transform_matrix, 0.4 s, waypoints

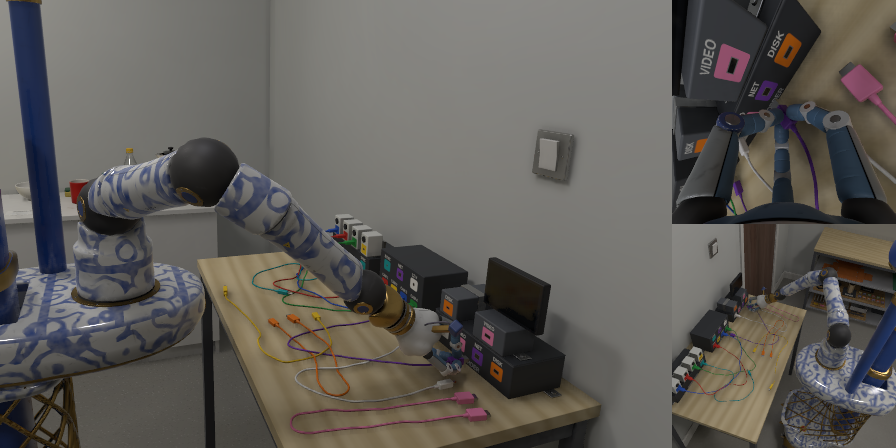R 631 -312 39, 78 0 -63, -63 -1 -78, 8, tips 0 -9 143, 13 5 144, -13 4 144. Base. Camera 59 -1051 547, 38 88 -27, 92 -39 4
matrix: 0.005 -0.631 0.776 0.631 -1.000 -0.009 -0.001 -0.312 0.008 -0.776 -0.631 0.039; gripper: 0.008; thumb: 0.000 -0.009 0.143; index: 0.013 0.005 0.144; middle: -0.013 0.004 0.144
base: 0.000 0.000 0.000

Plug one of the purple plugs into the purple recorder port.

matrix: 0.003 -0.630 0.777 0.637 -1.000 -0.010 -0.004 -0.311 0.010 -0.777 -0.630 0.039; gripper: 0.000; thumb: 0.000 -0.006 0.141; index: -0.008 0.000 0.132; middle: 0.008 0.001 0.132
